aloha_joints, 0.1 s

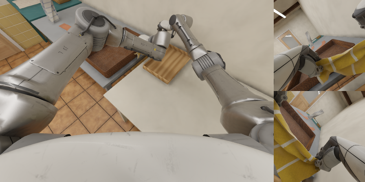R joints 60 24 -25 51 63 -45 -41, 919 -186 147, 41 7 -91, 61 72 33, 0, tips 16 37 134, 24 50 134, 6 51 135, -11 51 131. L joints 91 10 -104 74 52 -96 134, 748 -31 148, 27 22 -94, -67 -65 -35, 0, tips 18 -49 132, 26 -65 135, 6 -65 135, -11 -60 131. Torso joints 740. Base. Head 0 60. Camera 124 -2 621, 49 0 -87, 0 -100 0
[1.592, 0.175, -1.817, 1.286, 0.908, -1.677, 2.346, 0.00, 0.018, -0.049, 0.132, 0.026, -0.065, 0.135, 0.006, -0.065, 0.135, -0.011, -0.060, 0.131, 1.044, 0.423, -0.441, 0.889, 1.091, -0.786, -0.707, 0.00, 0.016, 0.037, 0.134, 0.024, 0.050, 0.134, 0.006, 0.051, 0.135, -0.011, 0.051, 0.131, 0.740, 0.000, 0.000, 0.000, 0.001, 1.052]

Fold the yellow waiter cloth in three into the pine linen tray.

[1.593, 0.178, -1.816, 1.289, 0.908, -1.678, 2.345, 0.00, 0.019, -0.062, 0.127, 0.024, -0.053, 0.131, 0.006, -0.061, 0.133, -0.011, -0.060, 0.132, 1.052, 0.421, -0.441, 0.879, 1.098, -0.788, -0.716, 0.00, 0.018, 0.056, 0.127, 0.021, 0.039, 0.130, 0.006, 0.046, 0.132, -0.011, 0.051, 0.131, 0.740, 0.000, 0.000, 0.000, 0.000, 1.052]
